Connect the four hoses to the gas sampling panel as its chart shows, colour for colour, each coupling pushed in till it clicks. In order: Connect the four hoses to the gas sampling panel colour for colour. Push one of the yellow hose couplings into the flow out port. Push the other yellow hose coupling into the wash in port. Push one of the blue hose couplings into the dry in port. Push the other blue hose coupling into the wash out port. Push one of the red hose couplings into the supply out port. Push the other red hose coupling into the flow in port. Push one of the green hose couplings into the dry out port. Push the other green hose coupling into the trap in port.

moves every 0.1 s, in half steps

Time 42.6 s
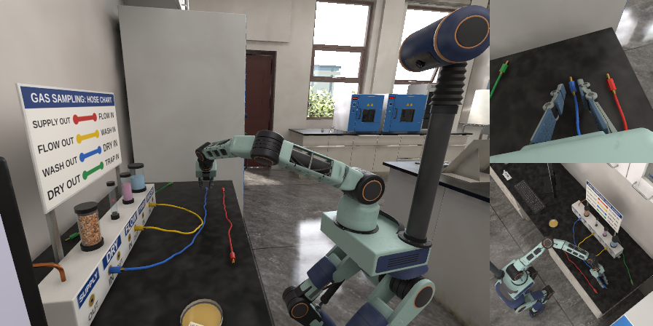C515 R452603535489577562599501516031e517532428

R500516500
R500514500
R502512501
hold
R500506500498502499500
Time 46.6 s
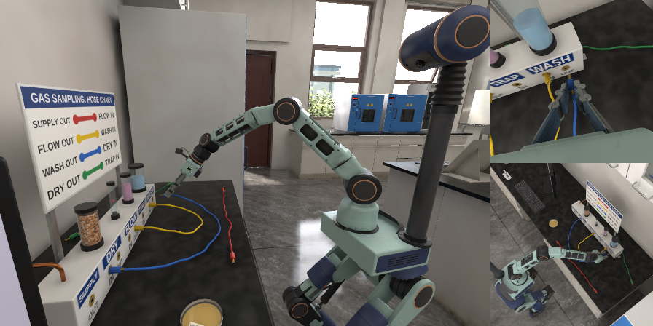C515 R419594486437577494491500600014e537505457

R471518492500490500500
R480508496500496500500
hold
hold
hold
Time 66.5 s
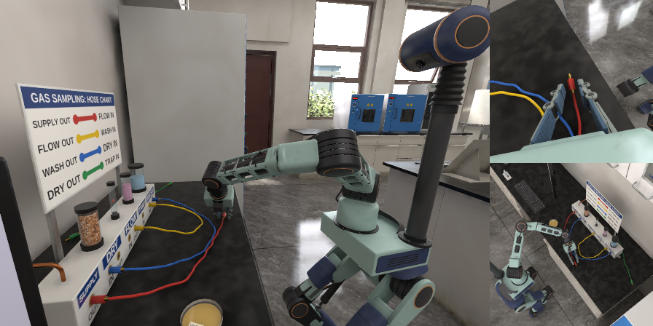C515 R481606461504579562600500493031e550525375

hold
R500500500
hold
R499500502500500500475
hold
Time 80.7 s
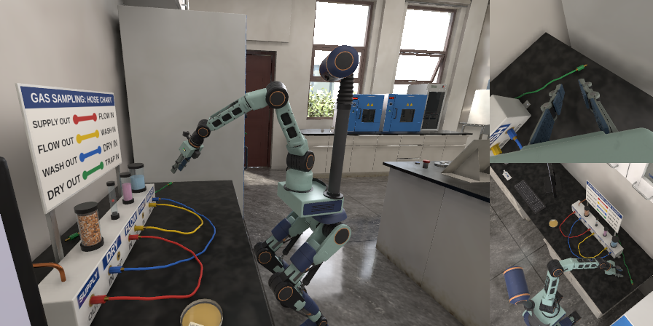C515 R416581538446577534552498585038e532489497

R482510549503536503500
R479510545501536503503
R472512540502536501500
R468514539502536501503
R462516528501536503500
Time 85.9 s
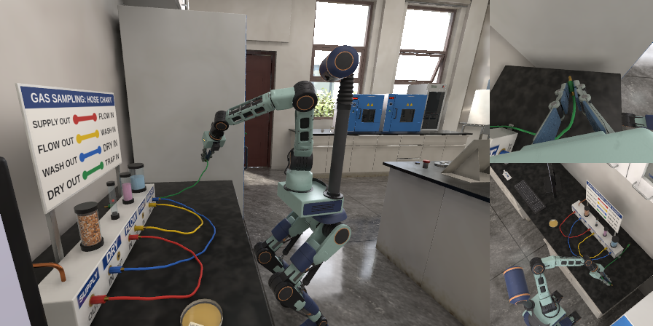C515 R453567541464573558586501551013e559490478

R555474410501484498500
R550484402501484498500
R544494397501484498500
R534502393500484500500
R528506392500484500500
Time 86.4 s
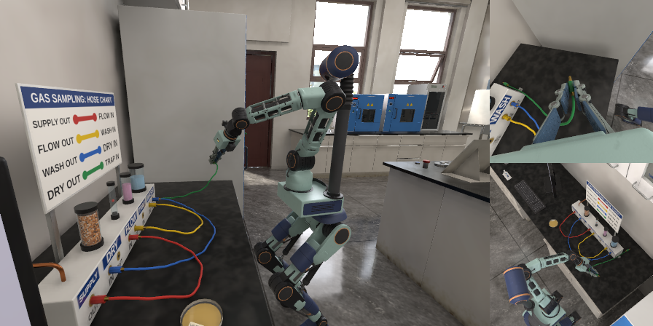C515 R466564515456573552576500564013e582492477

R524510391500484500500e542514492
R524512393500484500500e535512493
R524514391498484499500
R525514393498484499500
R525514395500482500500
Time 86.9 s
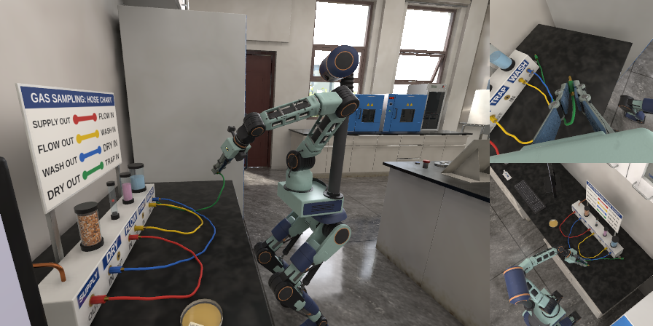C515 R473568486448573545566500575013e593496473

R525516393500482500500
R525516393499484497500
R524516391499484497500
R524516391498482499500
R525516395498482499500
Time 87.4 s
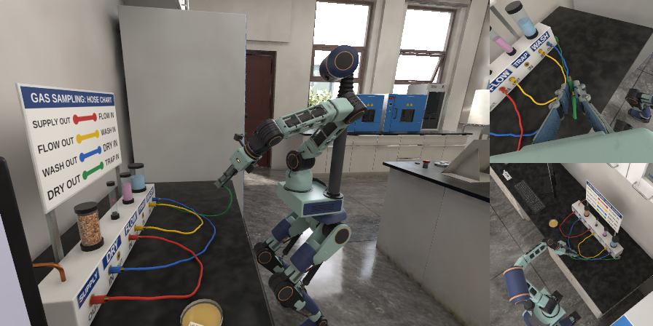C515 R480572457442573537553500585013e597502469

R524514397498482499500
R525514393498482499500
R525516393500484500500
R525516395500484500500
R524516393498482499500
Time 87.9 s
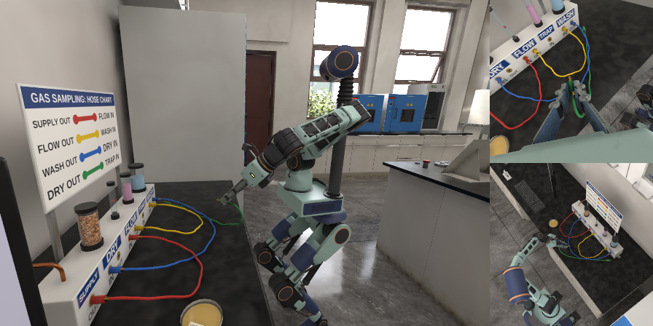C515 R487576428437573528539499592013e598509463

R523516395498482499500
R510518394498480499500
R495522398498478499500
R468526411498476499500
R445530425498476499500
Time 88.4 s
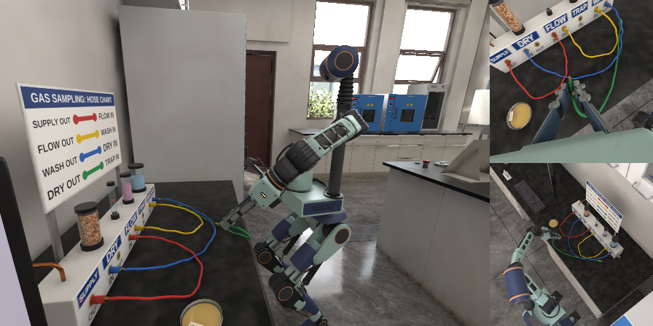C515 R487581400433573515522499598013e592517454

R425530447498478499500
R414526466498478499500
R411524484497482501500
R413520496497484501500
R415520501499486502500
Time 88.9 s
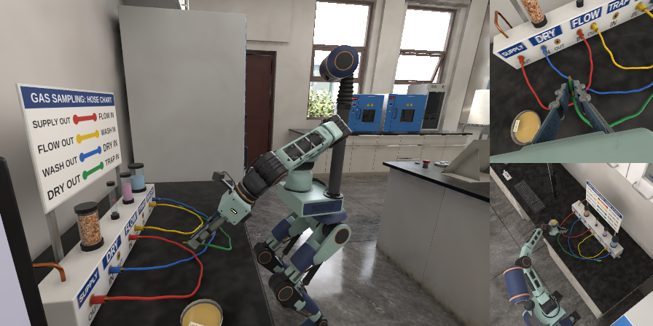C515 R465589391432573503504499600013e575521449

R419518503500486500500
R424518500498488499500
R426516501497488501500
R430516501499488502500
R434516502500488500500
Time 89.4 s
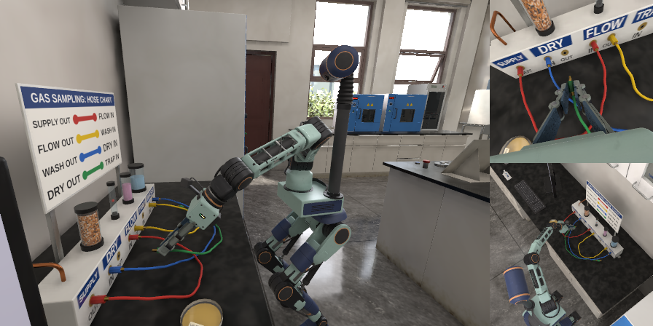C515 R445594391432573495493500600013e559523448

R436514501500490500500
R442514499497492501500
R451512499498494499500
R460508498500496500500
R477502499
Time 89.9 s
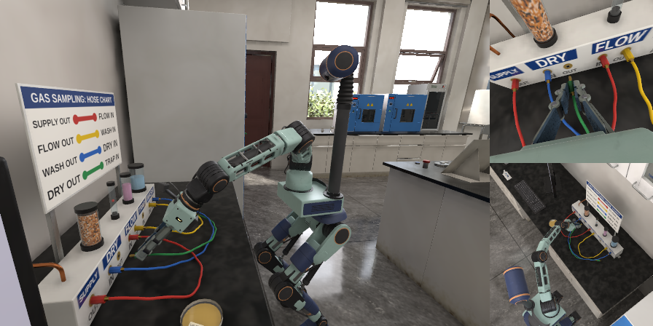C515 R430597391433573491487500599013e545527449

R494500500
hold
hold
R510480491500498500500e513496499
R524460480500494500500e521484502
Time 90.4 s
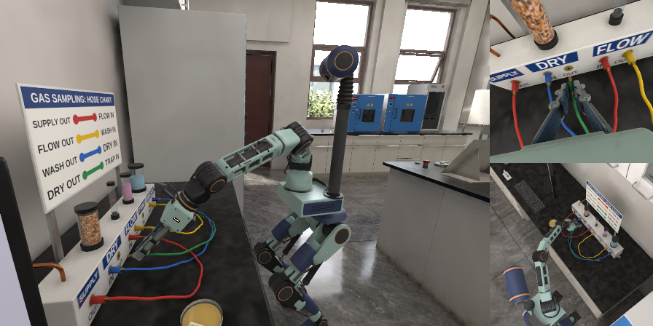C515 R430596390433573490486500599013e545527449

R538444457500484500500
R543438438500476500500
R547440424500470500500
R545446419500466500500
R542450416500464500500
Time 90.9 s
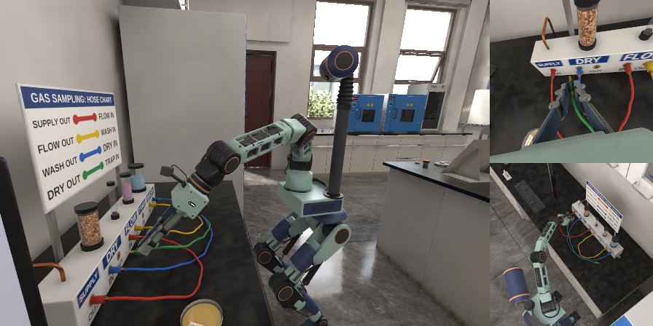C515 R442580373436573475463499593013e548520452

R542454411498462499500
R545454415498462499500
R548452423498466499500
R554452460498478499500
R557458504498494499500
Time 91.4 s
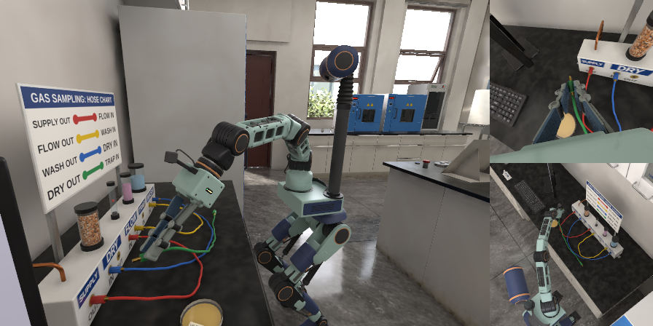C515 R455567353447573457437500578013e544519454

R547476554499512502500
R529500590502526501500
R521520604501528498500
R521528604501524498500
R521540600503518499500e563466526
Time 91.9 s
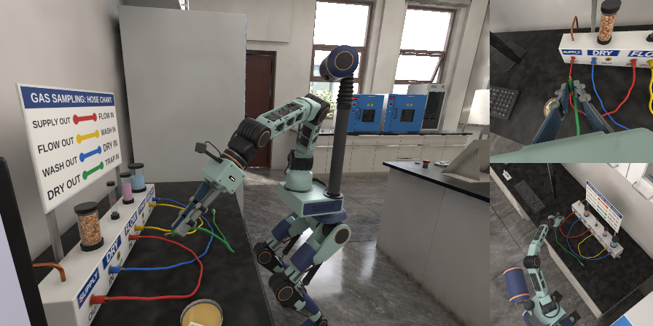C515 R464568375440572466451501587013e563501464

R521548595503514499500e553476523
R514556591502512501500e541480522
R505562587502512501500
R479564569503514499500
R451562544503518499500
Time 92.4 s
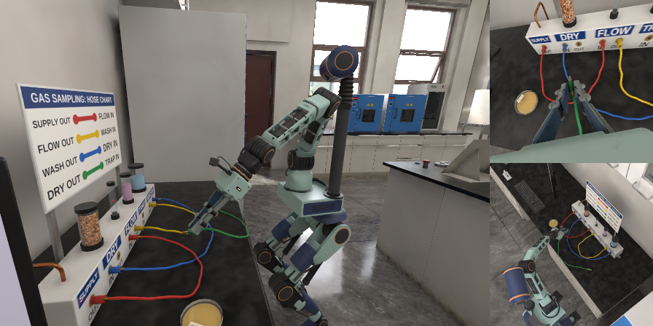C515 R466583399436572473462501592013e572497468

R428552515501520498500
R421536491500518500500
R422524478500516500500
R429518472500514500500
R433514474499512502500
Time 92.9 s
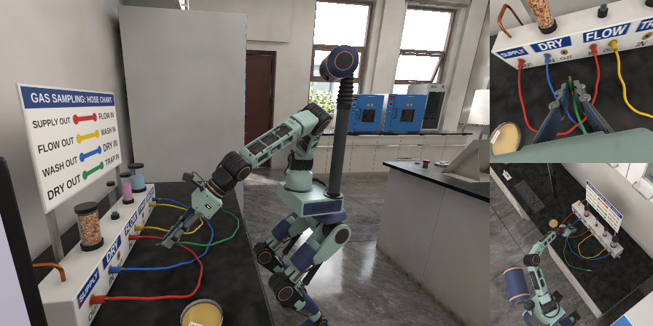C515 R445593397434573485478499598013e559512455

R437514475497512501500
R438514476497510501500
R442512478499508502500
R452510484499506502500
R463506491
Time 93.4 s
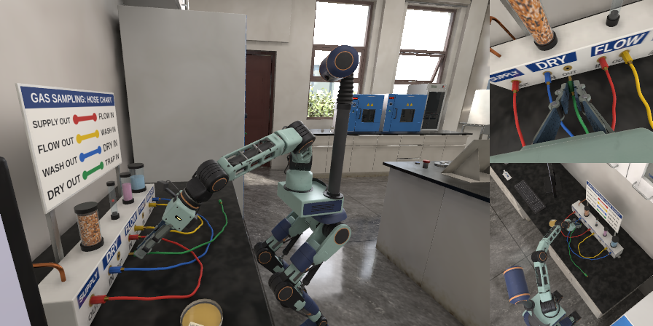C515 R429596391432573492487500599013e545528449

R480504496
R494500500
R500498500
hold
R498500499
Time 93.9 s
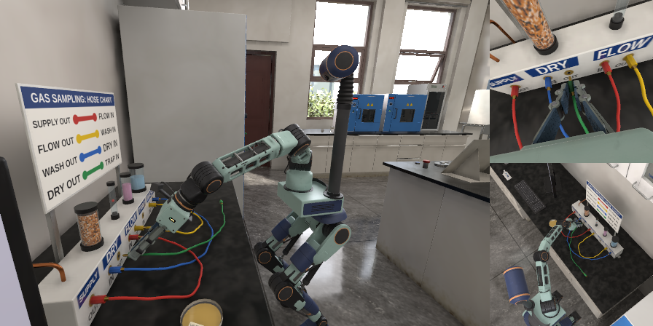C515 R427596390432573491487500599013e543529449

R491498501501498498500
R485498500
R485498500498498499500
R490500498
R489500500
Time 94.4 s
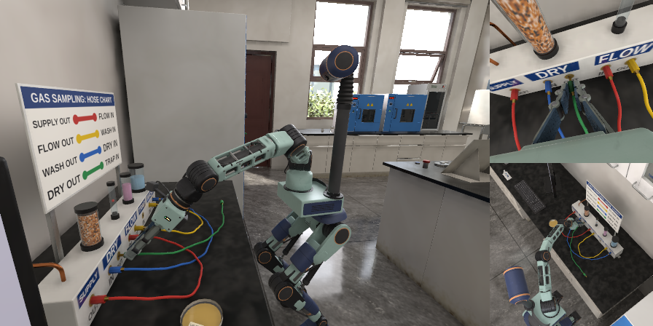C515 R424596390433573490486500599013e539530450

R487500499
R489500500
hold
hold
R488498502
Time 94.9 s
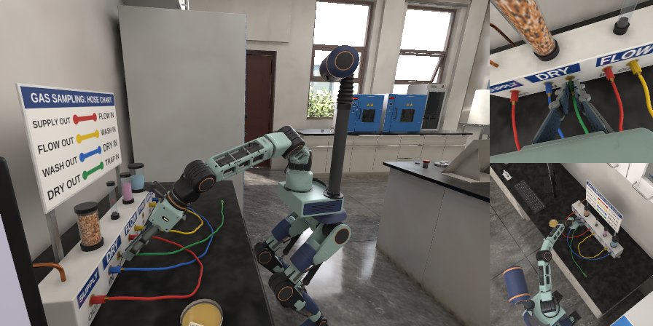C515 R423596390433574490486501599013e538531450

R482498501500500504500
R477500503
R479498504
R474498504
R472498504500500506500
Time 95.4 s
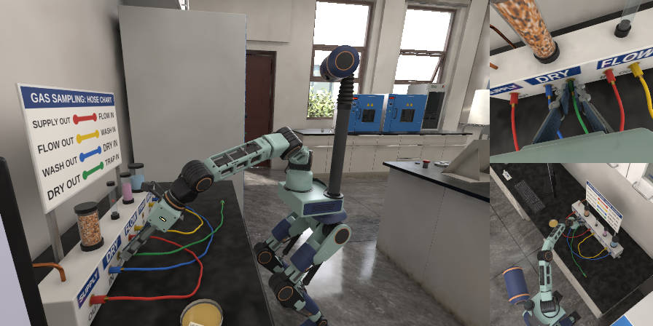C515 R421596390433574490486500599013e535532451

R474498504
R476498505
R475498507
R476498505
R483498504
R493498501501500503500
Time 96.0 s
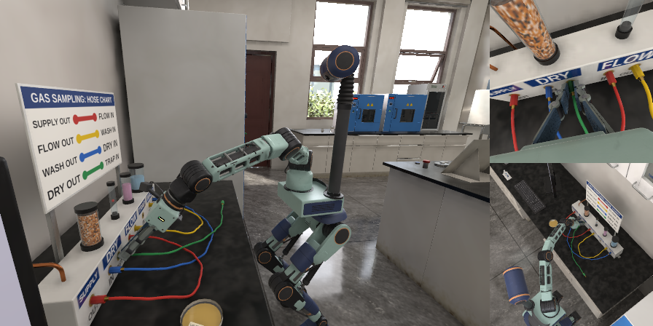C515 R420596390433573490485501599013e535533451

R498500499
R504500500500500500500
hold
hold
R504500500500500500518
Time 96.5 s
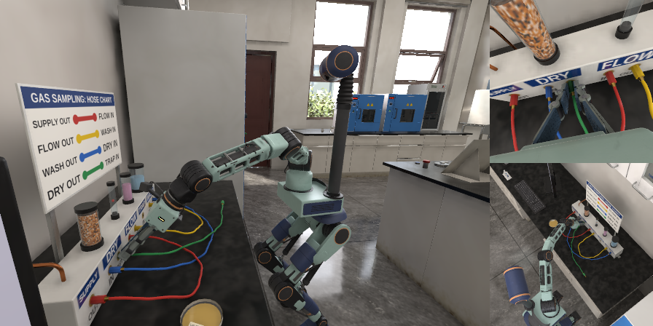C515 R420596390433573490485501599013e535532451

hold
hold
hold
R500496500
R506478500
